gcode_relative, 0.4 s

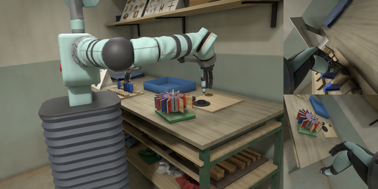R 440 -419 1069, 0 1 -100, 71 70 0, 52, tips 13 7 105, 17 72 105, 4 72 105. L 377 648 900, 0 0 -100, 29 -96 0, 3, tips 13 -32 104, 17 -47 105, 4 -47 105. Base. Camera -17 -1131 1286, 26 93 -27, 95 -29 -8

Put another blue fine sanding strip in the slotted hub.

T1 G91 G1 X0.0 Y0.0 Z0.0 A0.0 B0.0 C0.0 S52.7
T2 G91 G1 X-0.2 Y0.0 Z19.8 A0.0 B0.0 C0.0 S0.0
T2 M100 (thumb) -0.9 1.0 0.3
T2 M100 (middle) 0.0 1.6 -0.7
